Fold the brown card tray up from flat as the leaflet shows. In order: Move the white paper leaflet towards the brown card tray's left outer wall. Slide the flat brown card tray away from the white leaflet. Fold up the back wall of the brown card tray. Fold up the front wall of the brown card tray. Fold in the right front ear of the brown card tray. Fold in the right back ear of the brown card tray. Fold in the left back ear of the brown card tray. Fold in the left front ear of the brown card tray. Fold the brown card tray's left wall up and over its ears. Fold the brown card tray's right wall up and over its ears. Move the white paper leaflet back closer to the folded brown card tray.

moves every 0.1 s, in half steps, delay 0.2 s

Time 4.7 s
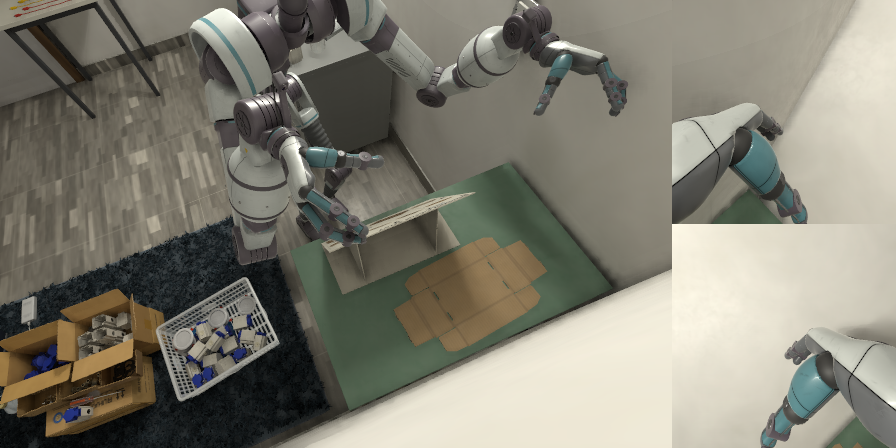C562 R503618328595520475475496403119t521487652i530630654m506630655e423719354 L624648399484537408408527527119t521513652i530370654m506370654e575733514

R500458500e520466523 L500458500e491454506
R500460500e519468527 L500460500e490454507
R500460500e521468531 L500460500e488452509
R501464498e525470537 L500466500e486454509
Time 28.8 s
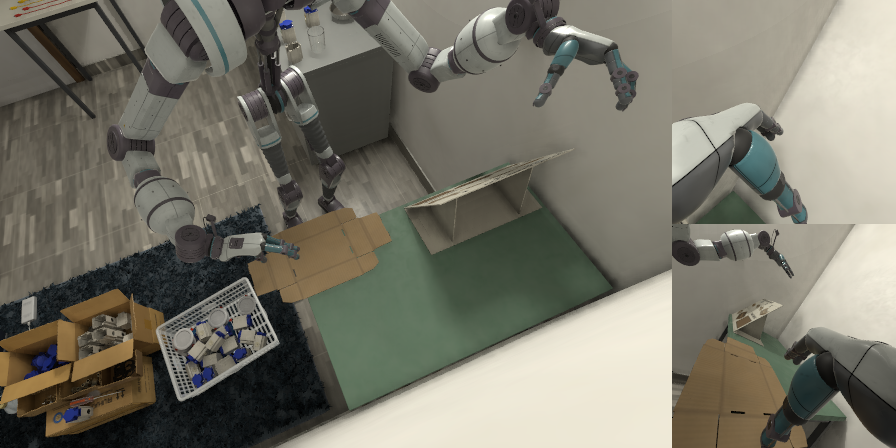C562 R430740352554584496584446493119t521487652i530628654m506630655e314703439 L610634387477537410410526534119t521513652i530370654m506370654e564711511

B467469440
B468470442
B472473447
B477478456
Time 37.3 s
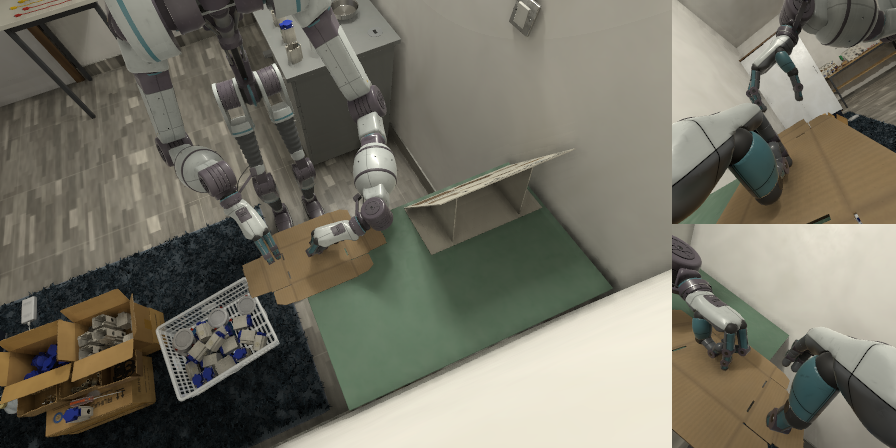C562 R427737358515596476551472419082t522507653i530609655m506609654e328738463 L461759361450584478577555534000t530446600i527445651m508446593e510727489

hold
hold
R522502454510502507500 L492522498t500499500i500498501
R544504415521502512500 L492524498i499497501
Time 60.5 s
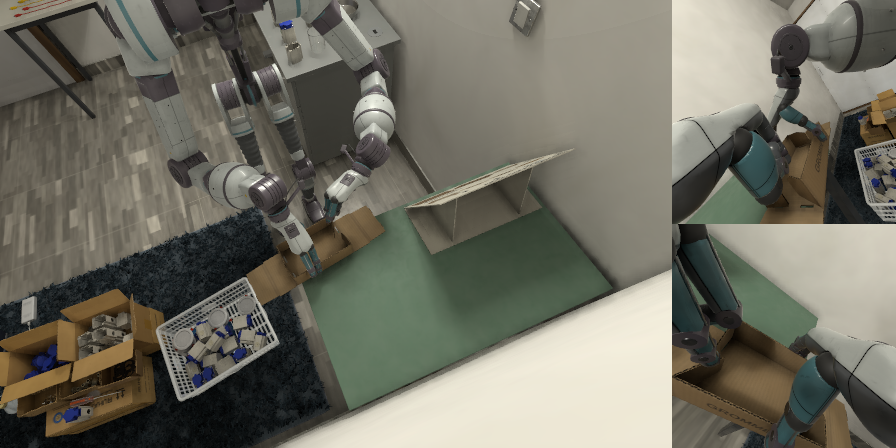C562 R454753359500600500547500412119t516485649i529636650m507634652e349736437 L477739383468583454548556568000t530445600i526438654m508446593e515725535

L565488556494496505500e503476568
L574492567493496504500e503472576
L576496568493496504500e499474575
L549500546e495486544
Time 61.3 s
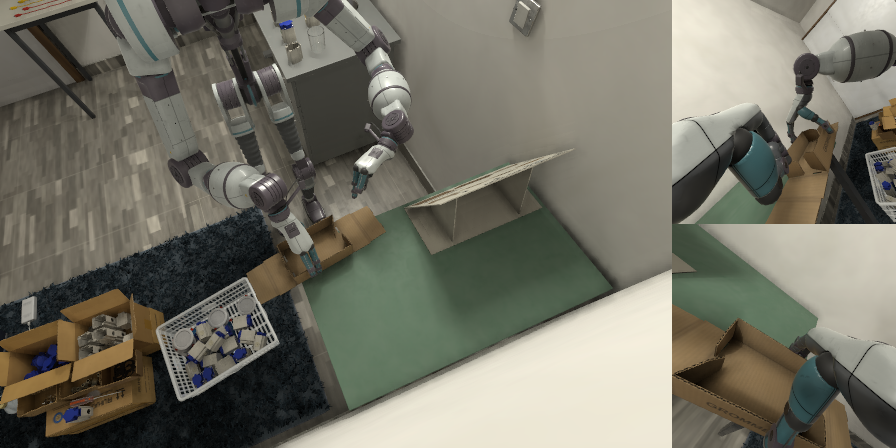C562 R454753359500600500547500412119t517485649i529636650m507634652e349736437 L497735402466578447542563565000t530445600i526440654m508446593e517717557

Lt500499505i499490503m500500505
Lt497509535i498472505m499496524
Lt494538553i500448503m498471550
Rt500509501 Lt493561542i505444497m498434552
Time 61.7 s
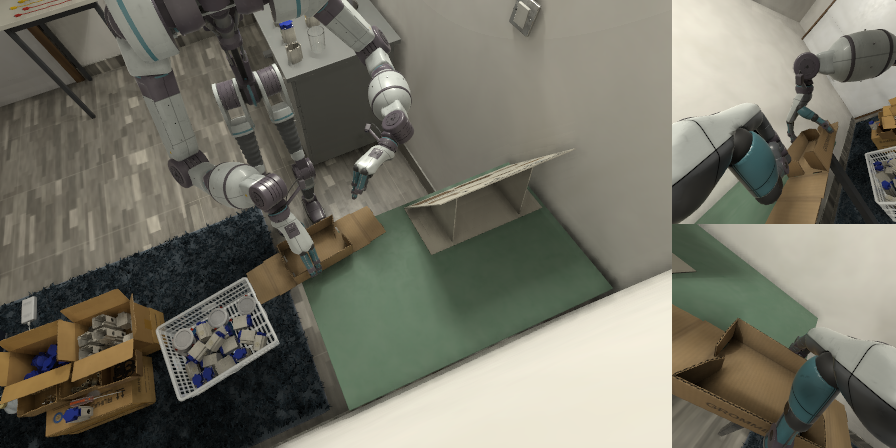C562 R454753359499600500547500412119t517484649i529635650m507634652e349736437 L498736401466578447542563566000t530445604i525434656m508446597e517717557

Lt495557517m499438533
Lt498532501i504481496m500460509
Lt499512498m500481500
Lt500505498
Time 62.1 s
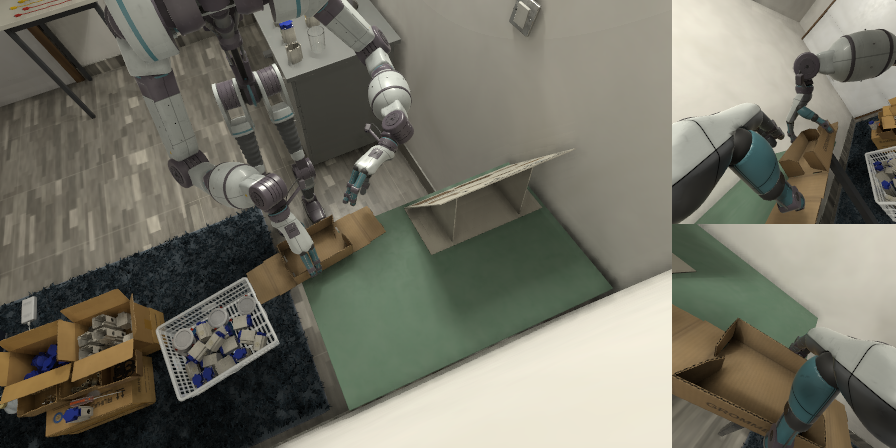C562 R454753359500600500547500412119t517485649i529635650m507634652e349736437 L498736401466578447542563566105t522506654i529379656m506383655e517717557

Lt500503499
hold
Lm500499500
Rt499508501i500488504
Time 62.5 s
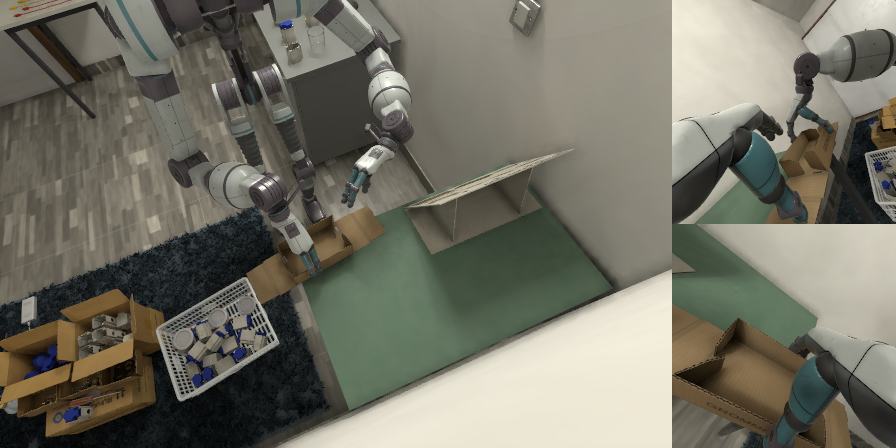C562 R454753359500600500547500412119t517485649i529635650m507634652e349736437 L498735401466578447542563566119t522514652i530370653m506370654e517717557

hold
hold
hold
hold
hold
hold
hold
hold
hold
hold
hold
hold
hold
Rt498509501
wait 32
L532528518494504505500t500493502i500506501m500502500
L565554536490508507500t500489502i500509501m500506500
L575568543486510511500t500487501i500511501m500509500
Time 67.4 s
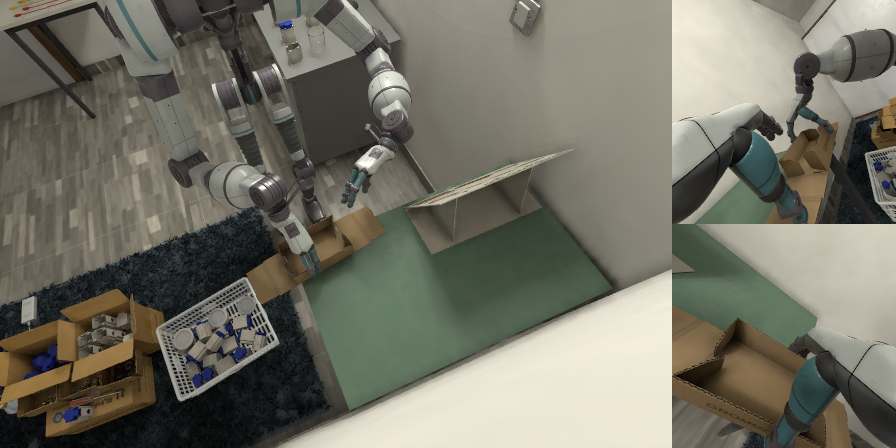C562 R454753359500600500546500411119t516485649i530636650m508634652e349736438 L498736402466577447542563565119t522514652i530371653m506370655e517717557

L567566536486508511500t499488500i500510500m500510500
L554568528486508511500t499491499i500510500m500510500
L542568521489510509500t500491500i500510500m500510500
L528568510490508507500t500490500i500510500m500511500
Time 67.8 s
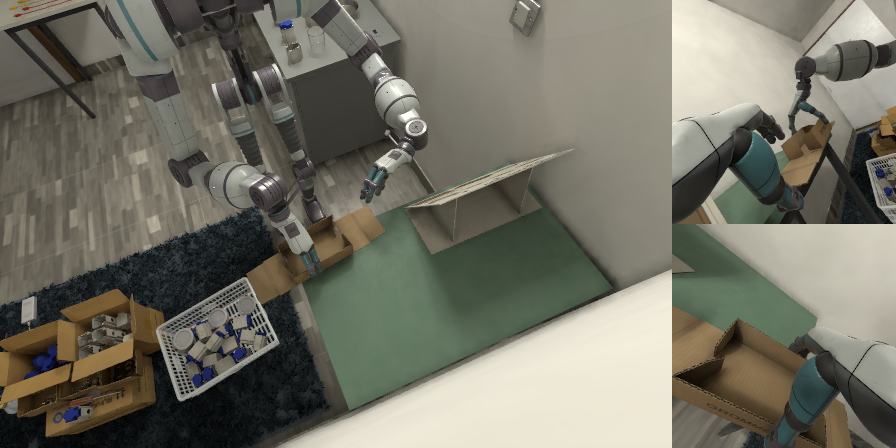C562 R454753359500600500546500411119t516485649i530636650m508634652e349736438 L512749410457569442541572556094t522498653i529385655m506381654e509722557

L515570504491506508500t500489500i500511500m500511500
L504576499492504506500t500490500i500511500m500511500
L499578498494502505500t500491500i500511500m500511500e486518463
L495562496497500503500t500491500i500505500m500511500
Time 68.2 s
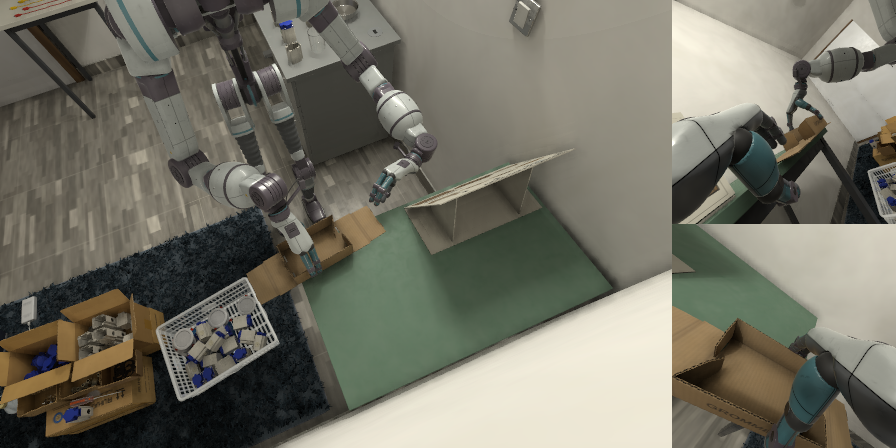C562 R454753359500600500546500411119t516485649i530636650m508634652e349736438 L517763412450561438539579547068t521486653i529399655m506394655e504727549

L493542494498500501500t500498500i500505500m500505500
L482524489t500498500m500505500
L472514483502500501500t500501500i500501500m500501500
L462506479t500495499i500503499m500502499
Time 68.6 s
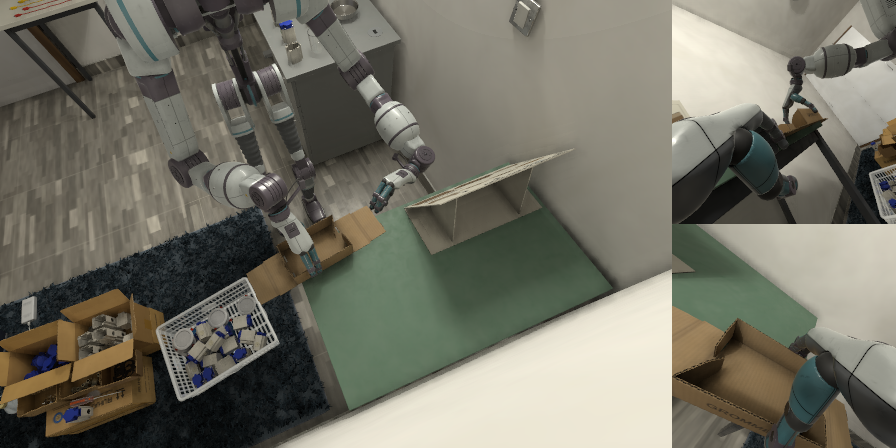C562 R454753359500600500546500411119t516485649i530636650m508634652e349736438 L516775411448557436537582544051t521478653i529408655m506405655e501731542

L461498476t500499500i501500500m500501500
Rt500508502i498487505 L472472483501500498500t500498500i500501500
L486446492503500497500t500493499i500505500m500503500e510490524
L491430495506502495500t500499500i500499500m500501500e526480531
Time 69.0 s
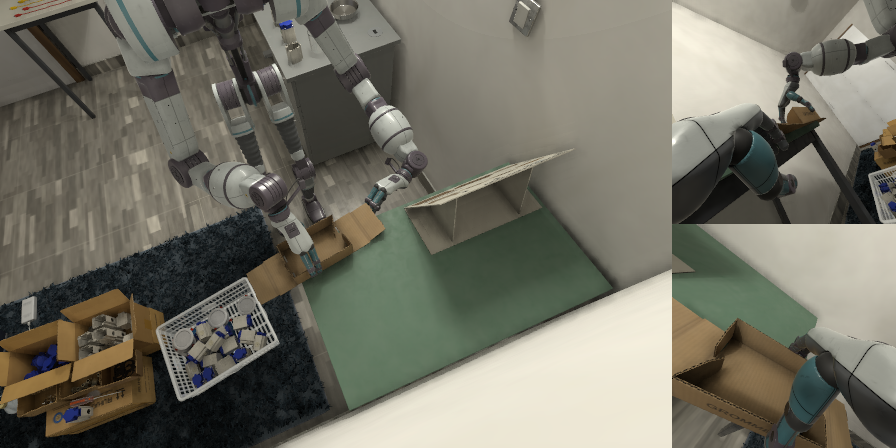C562 R454753359500600500546500411119t515485649i530636650m508634652e349736438 L508775406448557437536582544047t521476653i530409654m506408654e497732541

L488422492508506494500i500498500
Ri499486504m501497500 L482420482509508490500
L477422470512512489500m500498500
L472430452514516487500
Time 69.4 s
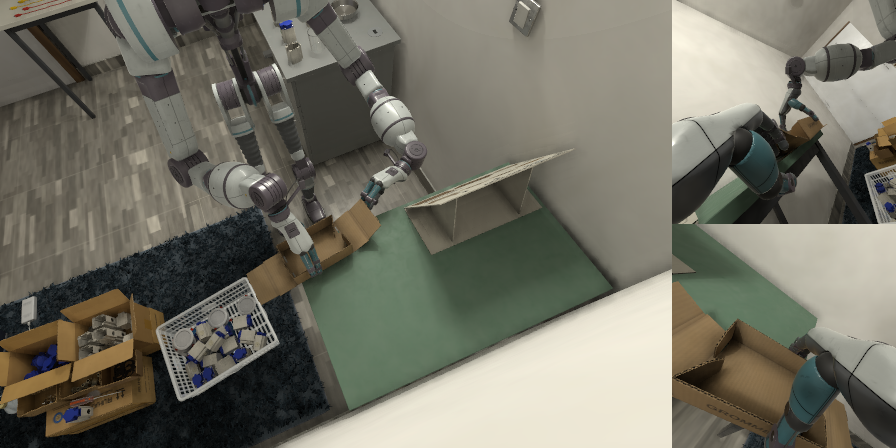C562 R454752359500600499547500412119t515484649i529637650m507634652e349736438 L506760405449563441541578547044t521474653i530409654m506410654e501729546

L472442438514520487500
L470456431512522487500m499498501
L469466426510522488500
L469476428510522488500
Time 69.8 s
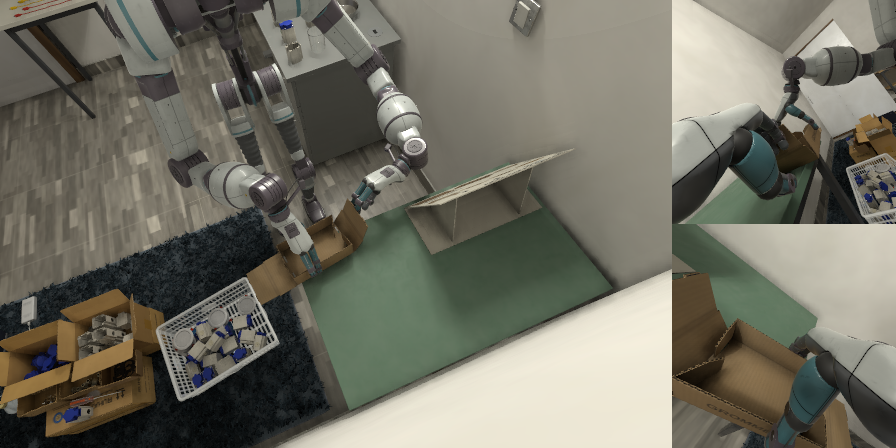C562 R454752359500600500547500412119t515485649i529636650m508634651e349736437 L500747395449573455555568549045t521475653i530409654m506409654e515724539

L470482437507518490500
L466488453504512493500m500499500e518492437
L458496465504506495500
L458508473
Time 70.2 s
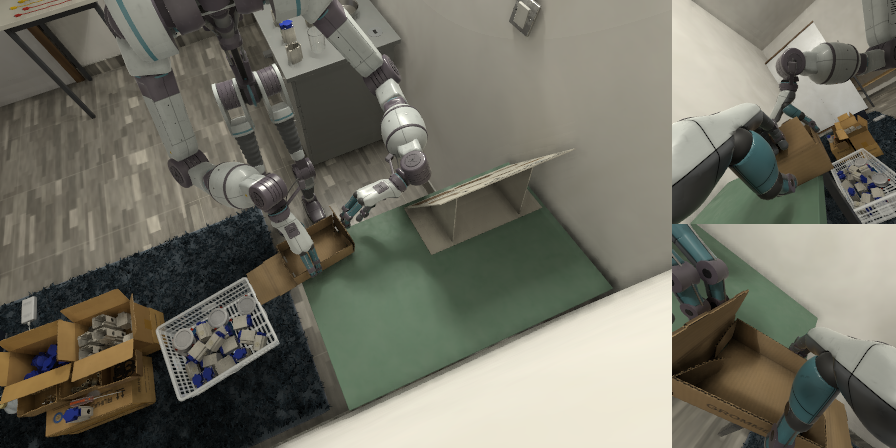C562 R454753359500600500547500412119t515485649i529636650m508634651e349736437 L493742382450580467567560544046t521475653i530409654m505408655e524721519

L459522476500500500500
Rt502509501m500496501 L466536482497500503500i500496501m501499500
L473542486496500505500i500497501
L486530492i500499500
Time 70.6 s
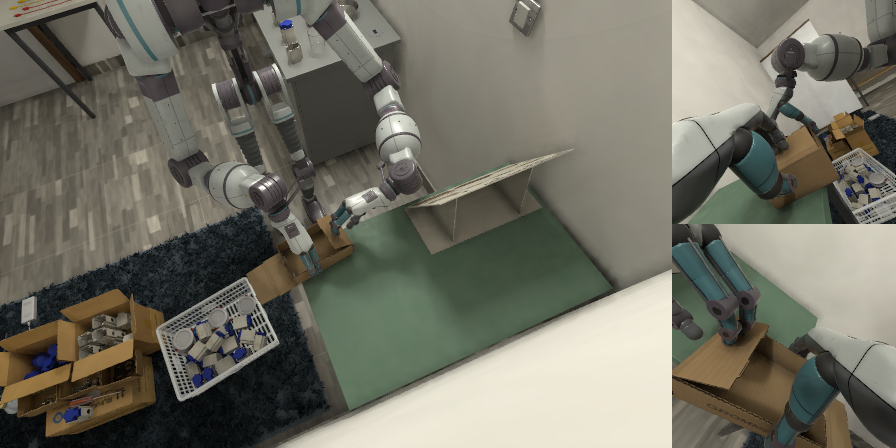C562 R454752359500600500547500412119t515485649i529636650m508634651e349736437 L485745376450581468568559543045t521475653i530410654m505409654e523722512

L497514497499500502500i500501500
Lm500501500
Lm499500500
Lt500494499i500504499m500502499
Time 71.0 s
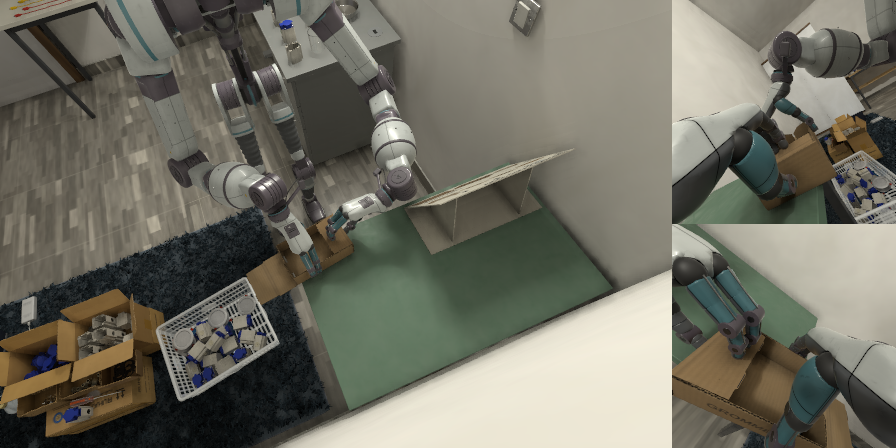C562 R454753359500600500547500412119t516485649i529636650m508634652e349736437 L482749375448579467567562542048t521476653i530408655m506407654e519725511

Rt501506502i499490504m500496501 L499506498
R500502500t500502500i500497501m500499500 L499508498503498497500
R500496500t500500499i500499500m500501500 L497508495504498493500m500503500
R500492500i500500499 L497510495505500491500
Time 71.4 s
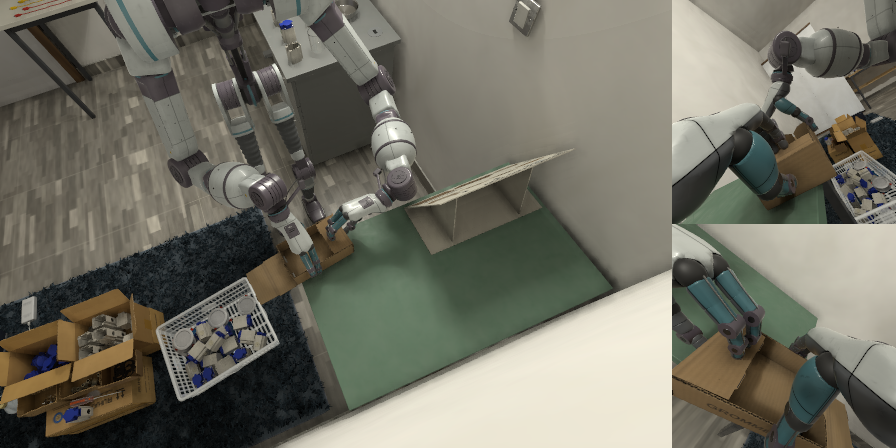C562 R454753359500600500547500412119t516484649i529637649m507634652e349736437 L482749375448579467567561542047t521475653i530409654m506406654e519725511

R500490500t500499500m500501499 L497508495507500492500i500504500
R500494500t501499500i501500500m500501499 L497510497507500490500
Rt501498499i500501499m500502498 L496512499508500486500
Ri500502499 L498512499512500481500
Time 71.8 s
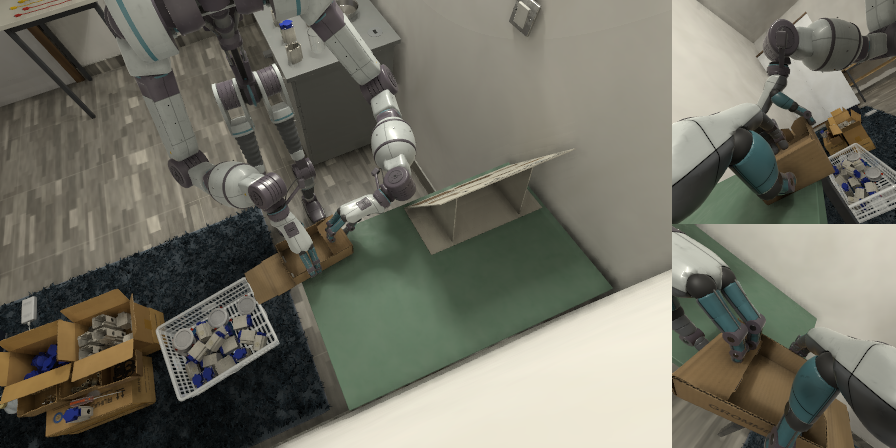C562 R454751359500600500547500412119t515483648i529638648m507637651e349736437 L482750374454584471571555545042t521472652i530410654m506408654e521723510

L498512499515500477500t501498500i500504499m500501500
L498512499516500475500t501498500m500501500
L500514500518500474500t500498500i500502500m500501500
Ri500499500m501499500 L504510501516500475500t500498500m500501500
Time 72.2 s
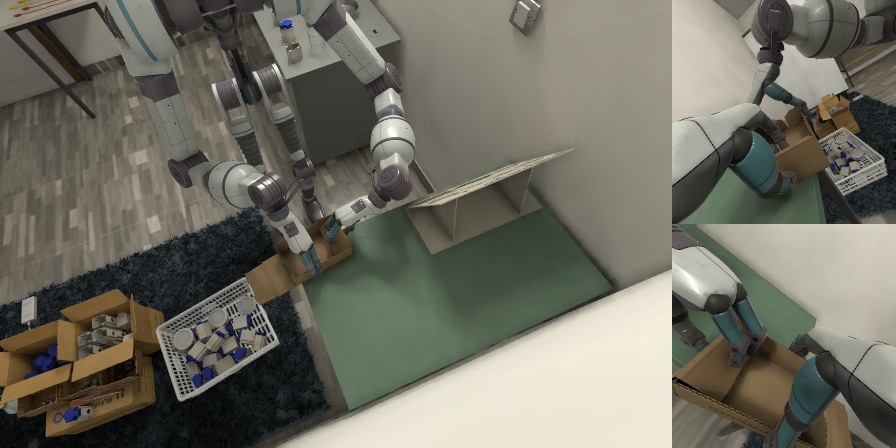C562 R454751359500600500547500412119t516481647i529640647m507639649e349736437 L482753374466592479578540549038t521470652i530413654m506409654e526720507

L506510502512500479500t500498500i500502500m500501500
Rt499501500i500499501 L505508504511500484500t500498500i500503500m500502500
Rm500498500 L498496499496500505500t500498500
Lt500497500i500504500m500502500
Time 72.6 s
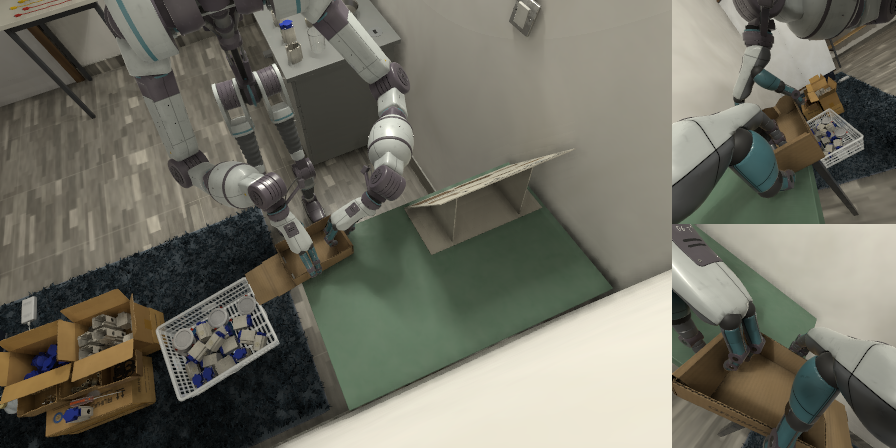C562 R454751359500600500547500412119t517481647i529640647m508639649e349736437 L483755375482598489583521552036t522468652i530413654m506410654e530716502

Rt498501500 Lt500496500i500505499m500503500
Li500505499
Lt500495499i500506499m500503499
Rt498502501m499498501 Lt500494499i500507499m500504499
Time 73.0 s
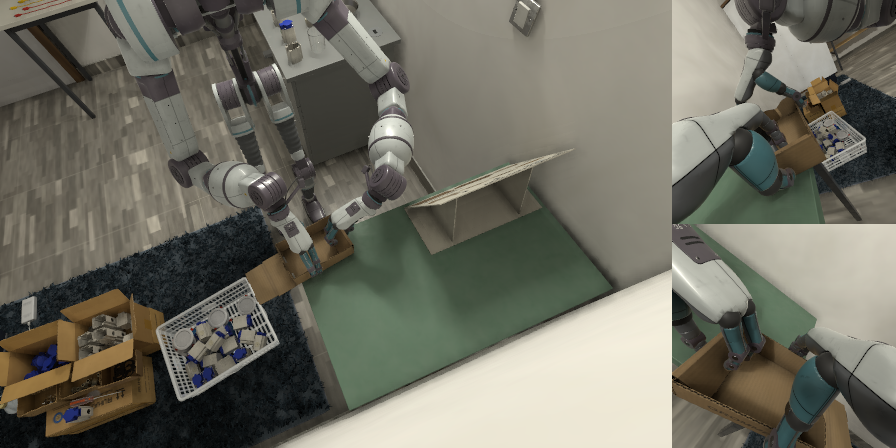C562 R454751359500600500547500412119t516481647i529640648m508638649e349736437 L483754375479597486582525552031t522465652i530415654m506413654e530717503

R500500500 Lt500493499
Lt500493499i500507499m500503500
Ri500498500 L502504501503500497500t500491498i500507499m500503500
L505508504508500488500t501490497i500508498m500504499
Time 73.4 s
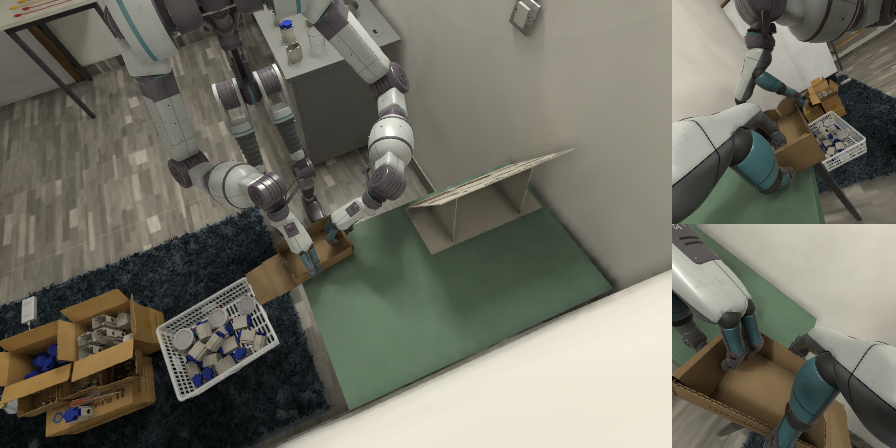C562 R454751359500600500546500411119t515481647i529640648m508638649e349736437 L483754375479597486582525552025t522462652i530418654m506416654e530717503

L507506504510500488500t501490497i499509498m500504499
L507502504506500493500t501492498i499509498m500504499
L507502504t500491498
Rt499502500 Lt501490497i500511497m500505499
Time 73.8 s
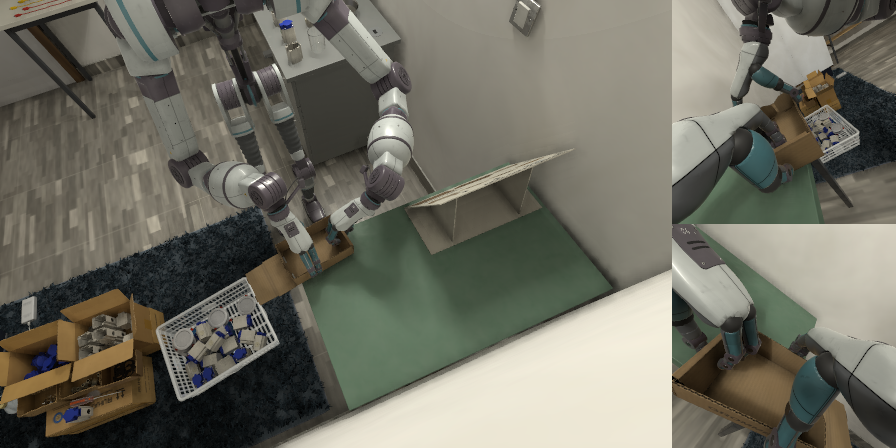C562 R454751359500600500547500411119t515481647i529639647m508638649e349736437 L484755375485598491583518553018t522458651i530420654m506418653e531715501

Lt501489497i500512497m500506499
Ri499500501 Lt501488496
Lt501487496i500513496
Rm499497501 Lt501485495m500506498
Rt498501500 Li500513496
